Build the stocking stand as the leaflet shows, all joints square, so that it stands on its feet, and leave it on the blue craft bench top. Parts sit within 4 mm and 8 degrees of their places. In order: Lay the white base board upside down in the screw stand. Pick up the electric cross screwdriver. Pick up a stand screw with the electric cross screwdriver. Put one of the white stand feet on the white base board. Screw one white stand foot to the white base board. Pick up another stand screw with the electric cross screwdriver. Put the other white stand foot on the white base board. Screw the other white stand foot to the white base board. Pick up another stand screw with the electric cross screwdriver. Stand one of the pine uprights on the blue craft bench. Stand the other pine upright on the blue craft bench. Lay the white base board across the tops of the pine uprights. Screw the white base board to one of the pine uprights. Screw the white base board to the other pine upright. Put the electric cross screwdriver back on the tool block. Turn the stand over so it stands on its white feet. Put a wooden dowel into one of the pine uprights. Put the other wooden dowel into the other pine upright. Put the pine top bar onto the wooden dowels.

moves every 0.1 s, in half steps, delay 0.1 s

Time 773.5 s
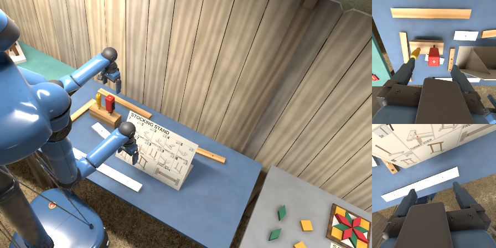C551 R477842463500600500579500439094e423803408 L443816558500600500579500439094e384781511

hold
B500498505
B498494517
B497487533
B496481548
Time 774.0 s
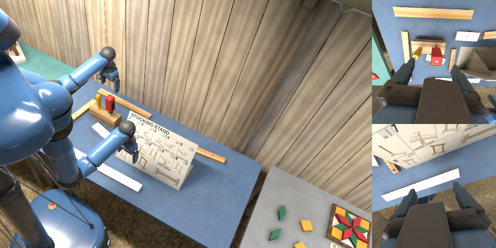C551 R477842467500600500582500443094e425803408 L438816560500600500582500443094e381781509

B495477558
B494475565
B494474567
B495476563
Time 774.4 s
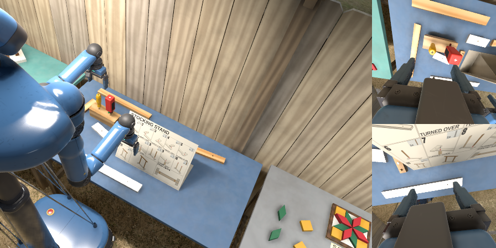C551 R474842478500600500592500460094e435803411 L419816562500600500592500460094e372781502

B496479556
B497483545
B497489531
B499495514
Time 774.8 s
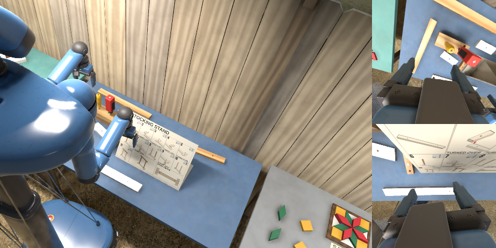C551 R471842487500600500596500474094e442803415 L404816562500600500596500474094e367781496

hold
hold
hold
hold
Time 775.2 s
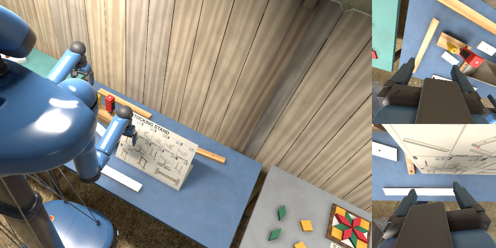C551 R471842487500600500597500474094e442803415 L403816562500600500597500474094e366781496

hold
hold
R497506497500492500483
R491514493500482500500
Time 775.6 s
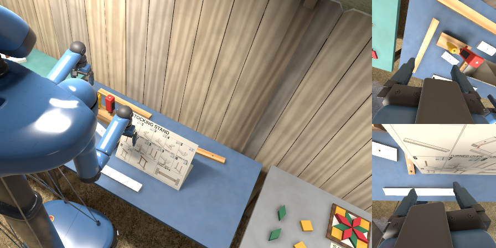C551 R471843487500600500597500477094e442803415 L404816562500600500597500474094e367781496

R483526487500470500500
R474538481500456500500
R470544475500448500500
R470544470500446500500
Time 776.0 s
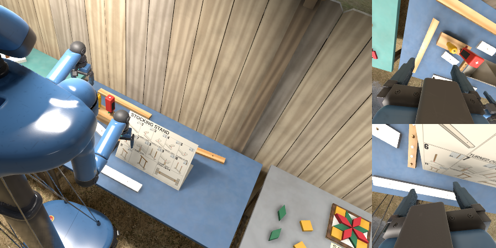C551 R465852482500600500599500513094e439803409 L403816562500600500597500474094e367781496

R472544469500444500500
R472544469500444500500
R472544468501446502500
R472542463501446502500
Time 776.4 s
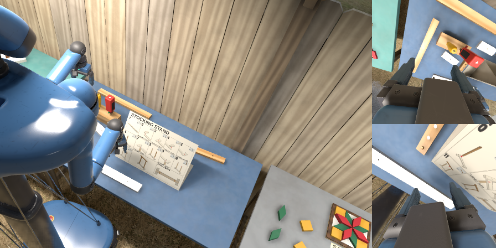C551 R460860476500600500588500548077e437802400 L403816562500600500597500474094e367781496

R473540461502444499500
R473538461502444499500
R475536460500448500500
R478532461500452500500
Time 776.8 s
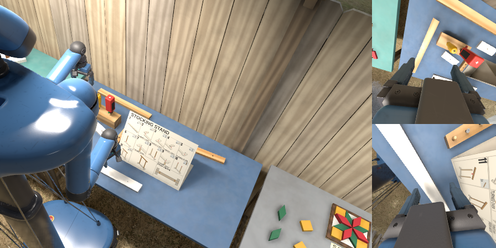C551 R454869467500600500560500580077e436799390 L403816562500600500597500474094e367781496

R486522471500464500500
R491514482500478500500
R495506493500490500500
R499502496
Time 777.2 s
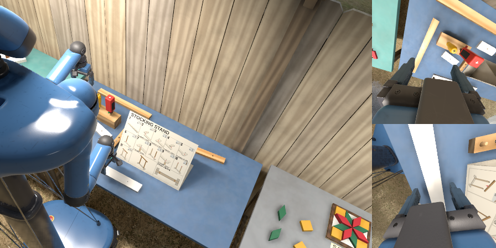C551 R451873463500600500544500590077e436798386 L403816562500600500597500474094e367781496

hold
hold
R500508500
R499522503
R499536503
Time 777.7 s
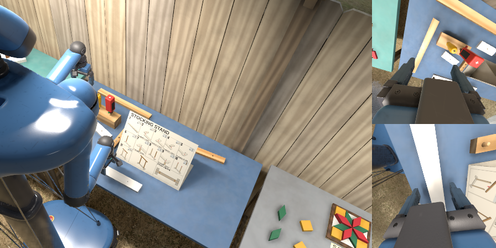C551 R451874463500600500544500590077e436798387 L403816562500600500597500474094e367781496

R498546501
R500544500
R500534500
R500522500
